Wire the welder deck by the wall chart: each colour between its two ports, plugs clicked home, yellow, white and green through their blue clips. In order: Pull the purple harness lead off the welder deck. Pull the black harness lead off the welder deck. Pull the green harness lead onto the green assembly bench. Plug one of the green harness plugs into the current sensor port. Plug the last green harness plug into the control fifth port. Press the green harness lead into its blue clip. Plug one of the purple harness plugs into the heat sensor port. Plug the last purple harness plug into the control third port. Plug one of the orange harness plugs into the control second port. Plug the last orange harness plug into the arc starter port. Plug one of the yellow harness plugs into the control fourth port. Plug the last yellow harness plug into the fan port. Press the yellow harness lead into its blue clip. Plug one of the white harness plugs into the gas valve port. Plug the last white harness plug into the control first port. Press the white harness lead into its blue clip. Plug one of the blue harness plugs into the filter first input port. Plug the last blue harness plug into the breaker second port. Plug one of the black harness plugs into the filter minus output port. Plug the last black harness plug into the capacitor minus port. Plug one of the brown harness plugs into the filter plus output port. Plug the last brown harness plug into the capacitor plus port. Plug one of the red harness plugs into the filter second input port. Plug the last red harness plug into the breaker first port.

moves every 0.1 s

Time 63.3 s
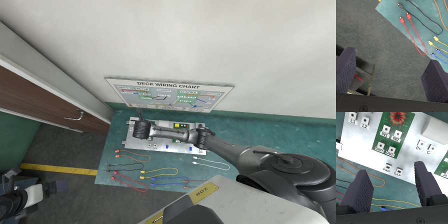C569 R467668285488597523589500546060e549652269 L386633214500600500589500545094e380554140 E473569

R500522500e500522500 L500522500e500522500
R500522500e500522500 L500521500e500522500
R500522500e500522500 L500522500e500522500
R500521500e500522500 L500521500e500521500
R500521500e500522500 L500522500e500522500
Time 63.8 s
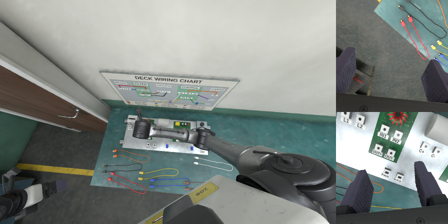C569 R466668287488597523589500546060e548652271 L385633215500600500589500546094e379554141 E473569

R500521500e500522500 L500521500e500521500
R500522500e500522500 L500522500e500522500
R500522500e500522500 L500521500e500522500
R500522500e500522500 L500522500e500522500
R500522500e500522500 L500522500e500522500
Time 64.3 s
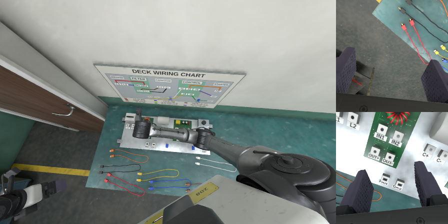C568 R465668287488597523589500545060e547653271 L384633216500600500589500545094e377554142 E473569

R500522500e500522500 L500522500e500522500
R500521500e500522500 L500521500e500521500
R500521500e500522500 L500521500e500521500
R500518500e499521501 L500519500e501520499
R500514500e498519502 L500515500e501517498
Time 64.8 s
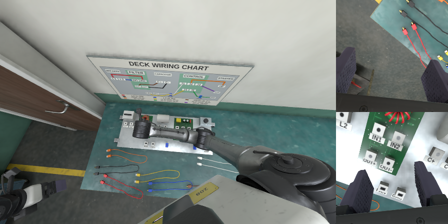C568 R464669289488597523589500545060e546652272 L382634218500600500589500545094e375554144 E473569

R500509500e499513501 L500510500e501511499
R500505500e500506500 Le500505499
hold
R500501500
hold
hold
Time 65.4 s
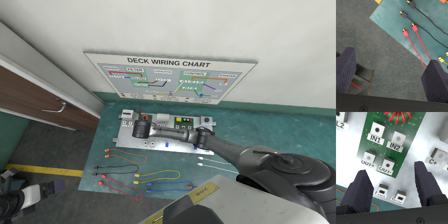C569 R466668283488597523589500545060e548652267 L385633212500600500589500545094e379553138 E473569

E501500
E516500
E542500
E568500
E577500
E562500
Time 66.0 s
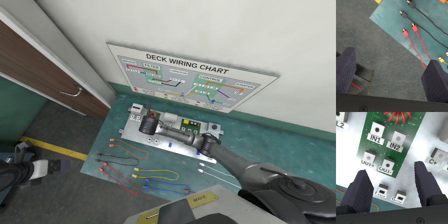C569 R473667292493597524596500529060e550651261 L379632237500600500596500528094e360552165 E486569

hold
hold
hold
hold
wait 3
E508496
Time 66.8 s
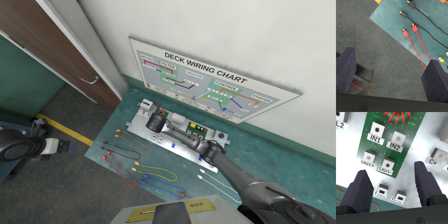C569 R484667296497597525599500512060e555652253 L383632257500600500599500512094e352553189 E493569

E527485
E556468
E589450
E619433
E642420
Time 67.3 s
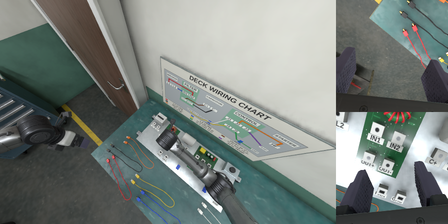C561 R501664295503597525599500488060e560649236 L394630282500600500599500487094e347550224 E507561

E657412
E664408
E662409
E650416
E629427
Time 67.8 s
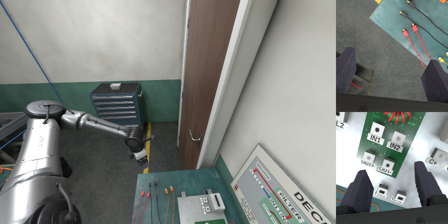C535 R545677272521597515559500419060e541662189 L461643341500600500559500419094e387563335 E554535

E602443
E568462
hold
hold
hold
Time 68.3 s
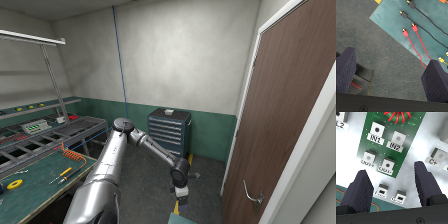C520 R560682247525597505519500402060e522667173 L514647345500600500519500402094e444568371 E579520

hold
hold
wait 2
B501503495
B506510482
B512519464
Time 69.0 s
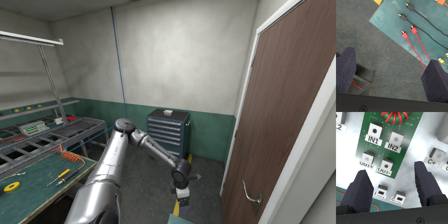C520 R557685244525597504517500401060e518669172 L514650343500600500516500401094e445570372 E580520

B517529448
L501499502 B519535439
B518537437
B514533443
B510526455
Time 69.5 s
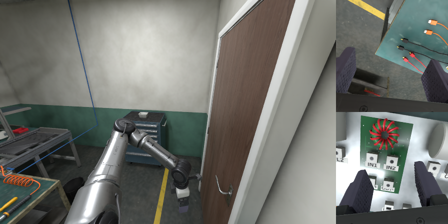C520 R560683246525597505518500402060e521667173 L515648345500600500518500402094e445568372 E580520

B505516473
B502508487
B503509484
B506518468
B508530449
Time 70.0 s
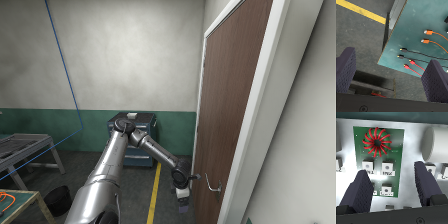C520 R558685245525597504516500401060e518670173 L515651345500600500515500401094e443570372 E580520

B508538438
B507540435
B506537440
B503530452
B501519469
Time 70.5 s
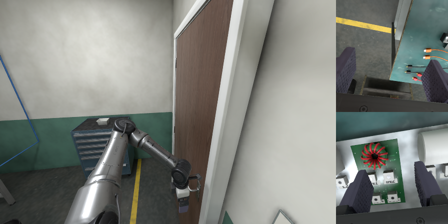C520 R560684246525597505517500402060e521668172 L516649345500600500517500401094e445569371 E580520

hold
hold
hold
hold
hold
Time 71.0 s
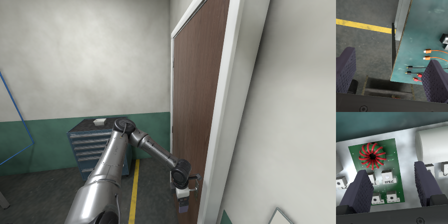C520 R562681248525597504516500401060e521666176 L518647348500600500516500401094e449567376 E580520

hold
hold
E497502
E482510
E456526
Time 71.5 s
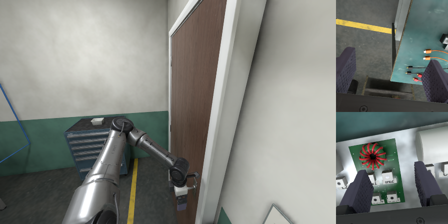C521 R561681249525597505518500402060e522666176 L517647348500600500518500402094e447567375 E578521

E423545
E391563
E364579
E346589
E337595
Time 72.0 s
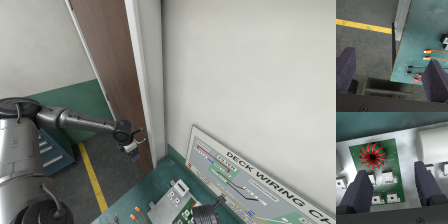C539 R540675278519597517567500426060e545660195 L449640339500600500567500426094e376560325 E547539

E338594
E349588
E369577
E397561
E431541
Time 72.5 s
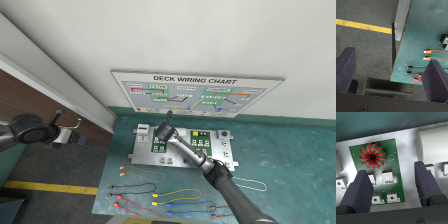C564 R500667297501597526600500494060e562652241 L394633277500600500600500493094e351553216 E501566

hold
hold
hold
hold
hold
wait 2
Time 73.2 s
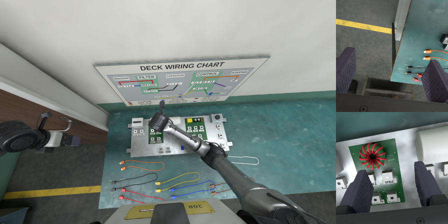C569 R488667296499597526600500505060e555651248 L384632265500600500600500505094e348552199 E496569

R510498498501495500520
R522495496502490500500
R537493494503485500500
R546491492504481501500
R552490491505478502500
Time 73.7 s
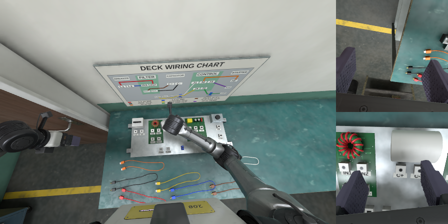C569 R504663293491595529596500529079e572651246 L384632265500600500600500505094e348552199 E496569

R556490490505476502500
R558491490505475502500e580476486
R559491490505475503500
R559492490505475504500
R559493490504475504500
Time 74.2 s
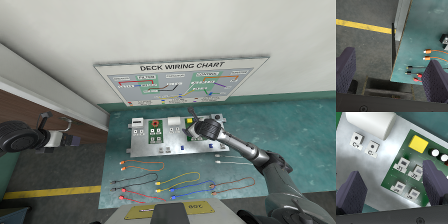C569 R533659287472591530574500568080e612637237 L384632265500600500600500505094e348552199 E496569

R559494490504475504500
R560495491503475504500
R560497491503475505500
R560498492503475505500
R557500494502476505500
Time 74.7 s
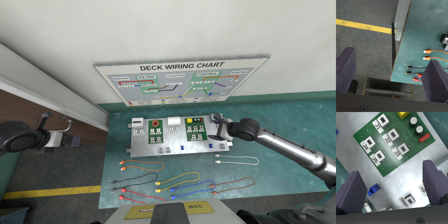C569 R564657282454587518537500593080e644601223 L384632265500600500600500505094e348552199 E496569

R554502495501478505500
R552506497501479505500
R551508497501479505500
R551512498501478506500
R552517499500476506500
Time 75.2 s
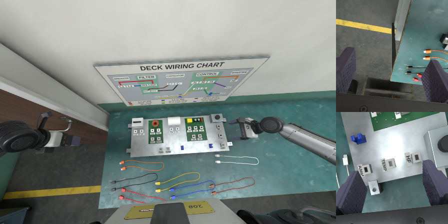C569 R592661280442582500499500600080e650580219 L384632265500600500600500505094e348552199 E496569

R546525499499476507500
R533534501499478507500
R516540502499482507500
R501541503499487505500
R493538503499491503500
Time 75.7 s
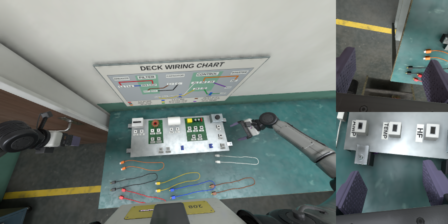C569 R604677281437575480470500595080e645598222 L384632265500600500600500505094e348552199 E496569

R491532503499495502500
R494524502499497501500
R497516501
R499509501
hold
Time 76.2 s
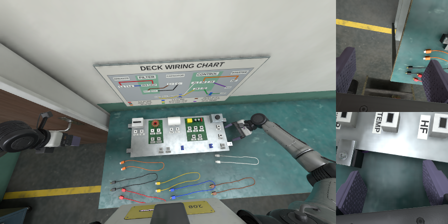C569 R601688282436573476465500593080e640610225 L384632265500600500600500505094e348552199 E496569

hold
R500500500
hold
R502495500500500500514
R507485500
R508480499495505500500
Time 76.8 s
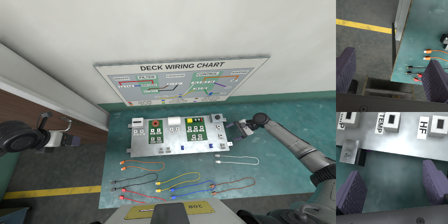C569 R602686282436573476465500594080e641608225 L384632265500600500600500505094e348552199 E496569

R504484497483515499500
R497490494473523499500
R494492493470527499500
R495492493470528499500
R497492494470527499500
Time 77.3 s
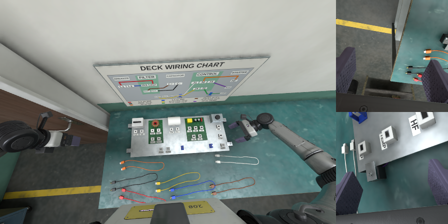C569 R602679279427563473502541591094e642605224 L384632265500600500600500505094e348552199 E496569

R496492494470527499500
R495492494470527499500e505491497
R496493494470527499500
R497493495470527499500
R496493495470528499500
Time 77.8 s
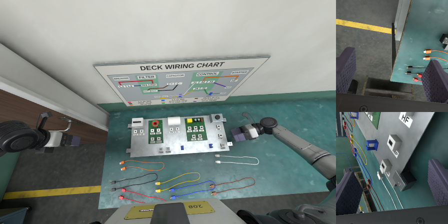C569 R600675276416551481538580547094e644601222 L384632265500600500600500505094e348552199 E496569

R496493495470528499500
R495495496474522502500
R494501497485511508500
R491507496494503514500
R489509496498500516500
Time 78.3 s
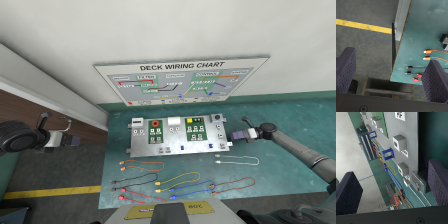C569 R597675274408537490537593503094e644602219 L384632265500600500600500505094e348552199 E496569

R491507497499500513500
R496503499500500507500
hold
hold
hold
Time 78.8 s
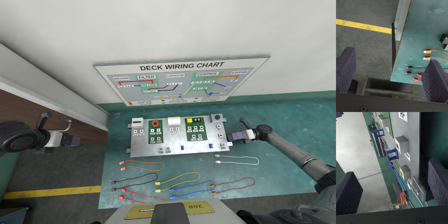C569 R594676274404526490526597503094e641608219 L384632265500600500600500505094e348552199 E496569

R495501499500500501500
R491501499500500502500
R487501499500500503500
R486500499
R488500499e500500502
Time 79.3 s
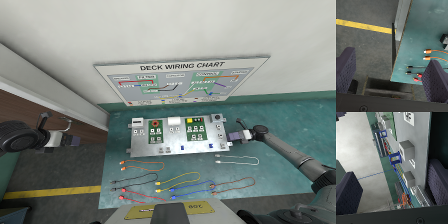C569 R589677273403523490522597503094e641610219 L384632265500600500600500505094e348552199 E496569

R491500499
R495500500
R498500499
R499501498503499500500
R500502497507498499500
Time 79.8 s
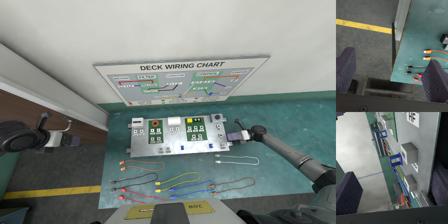C569 R587677273403523490523597504094e641609219 L384632265500600500600500505094e348552199 E496569

R500503496508498498500
R500503497506499498500
R500503498504499496500
R500503499502500493500
R501503499502500489500
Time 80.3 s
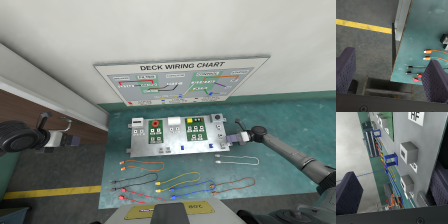C569 R586677271405529490528595513093e642607218 L384632265500600500600500505094e348552199 E496569

R503504499504499486500
R504505499505498483500
R507505498507496481500
R511506499508495479500
R516506499509493479500
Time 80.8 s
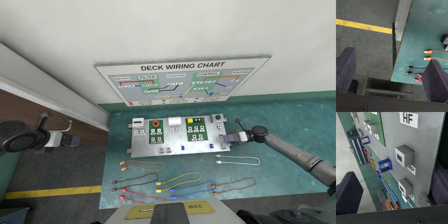C569 R585679272411544494544590510093e645602218 L384631265500600500600500505094e349552199 E496569

R524505502510492479500
R531505505510491480500
R540504510
R548504514
R553503518
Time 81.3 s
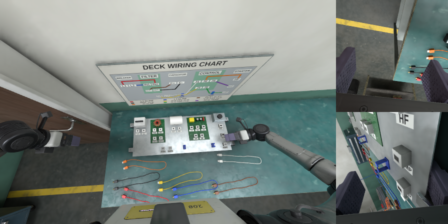C569 R586680273412546489545589510086e646602221 L382632263499600500600501506094e350553198 E496569

R511496504500501499500 B500500500
hold
R487498493498502503495 B500500500
R464499486
hold
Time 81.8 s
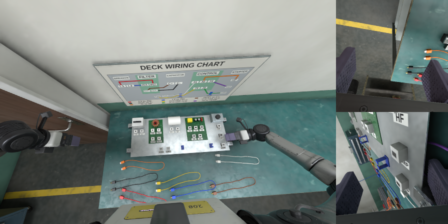C569 R588678273412546492545589508094e645602219 L383631264500600500600500505094e348552199 E496569

hold
hold
hold
hold
hold
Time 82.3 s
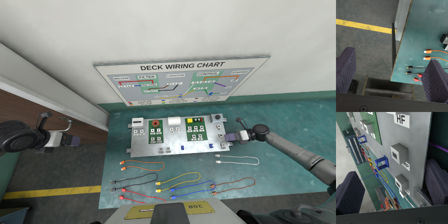C569 R588679273412547492546588509087e644602219 L384632265500600500600500505094e348552199 E496569

hold
hold
R506495501500500500460
R514489502500501498460
R524485503501501488460
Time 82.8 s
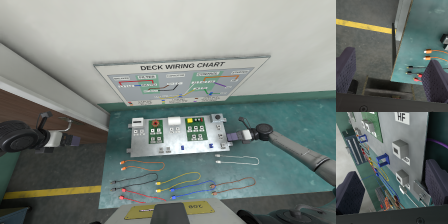C569 R592676273413550492549587509087e646599218 L384632265500600500600500505094e348552199 E496569

R528486504502502477500
R524494505502502471500
R516504503501502470460
R511509502501502471460
R511509503502502471463
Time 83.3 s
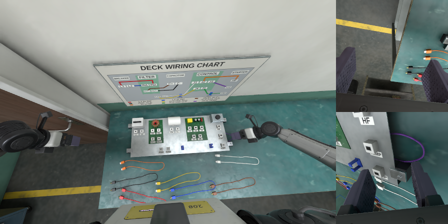C569 R602675275449586496585552508048e650583219 L384632265500600500600500505094e348552199 E496569

R513508504502502470500
R513508503502502470500
R513507503502502470500
R512506503503502471500
R508503503502502481500
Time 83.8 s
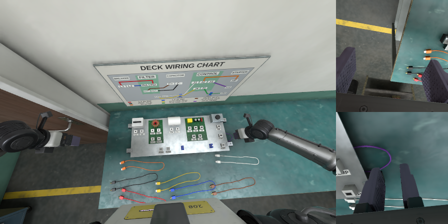C569 R608679276497600500600503506024e649586221 L384632265500600500600500505094e348552199 E496569

hold
hold
hold
R499507500500500500518
R497513500
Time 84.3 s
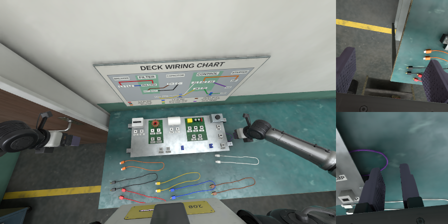C569 R608680276500600500600500505024e648588221 L384632265500600500600500505094e348552199 E496569

R494518500
R494520501
R496518501
R498515500
R499512500
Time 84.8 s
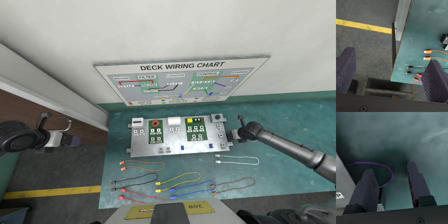C569 R606690277500600500600500505042e646596222 L384632265500600500600500505094e348552199 E496569

R499510500
R500506500
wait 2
R501501500500500500460
R501501500500500500460
R501501500500500500460
hold
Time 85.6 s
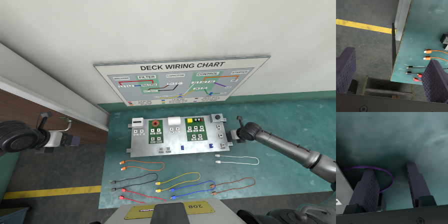C569 R606692277500600500600500505039e645598222 L384632265500600500600500505094e348552199 E496569

hold
R499501500500500500466
hold
hold
hold
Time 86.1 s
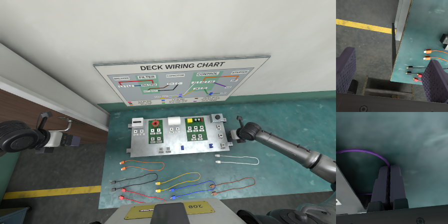C569 R606692277500600500600500505002e645599222 L384632265500600500600500505094e348552199 E496569

hold
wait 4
R502500501
R504499502500499500500
R507499504500498500500
R508498505500497500500
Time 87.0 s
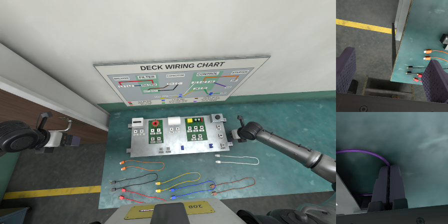C569 R608691278500600500600500507001e645598222 L384632265500600500600500505094e348552199 E496569

R509498506500496500500
R510499507500495500500
R511499507500495500500
R511499507500495500500
R511500506500494500500
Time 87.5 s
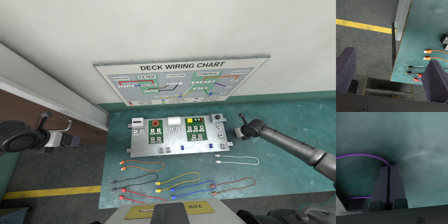C569 R613691281500600500599500515001e646597223 L384632265500600500600500505094e348552199 E496569

R510500506500494500500
R509500505500495500500
R506500504500497500500
R504500503
hold
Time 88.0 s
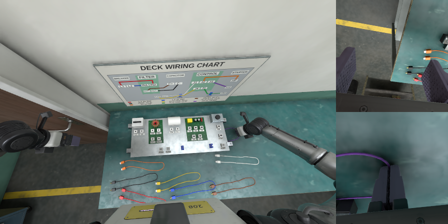C569 R617691283500600500598500522001e646596224 L384632265500600500600500505094e348552199 E496569

R500500500
hold
R500500499500499500500
R500500500
R502500502
R506500505
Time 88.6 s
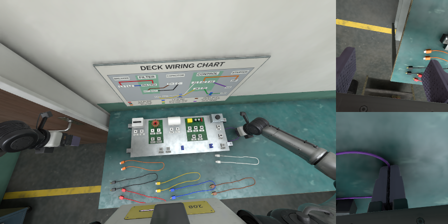C569 R617691283500600500597500522001e646596224 L384632265500600500600500505094e348552199 E496569

R512500508
R518500511500499500500
R522500513
R525500514
R527500512
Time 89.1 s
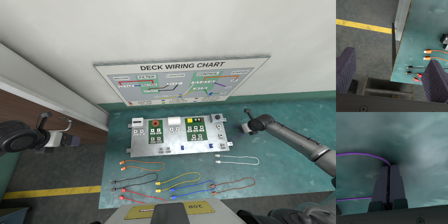C569 R625691288500600500597500523001e645597225 L384632265500600500600500505094e348552199 E496569

R529500511
R531499510
R531499508501501499500
R532500506501502499500
R533501504500502500500
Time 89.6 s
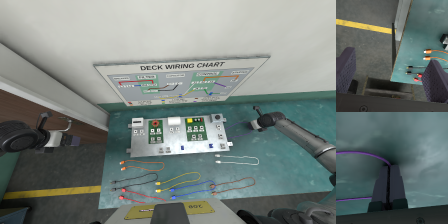C569 R640691293500600500597500523001e645597226 L384632265500600500600500505094e348552199 E496569

R534500504500502500500
R535500503500503500500
R535500502
R535501502500502500500
R536500502500502499500
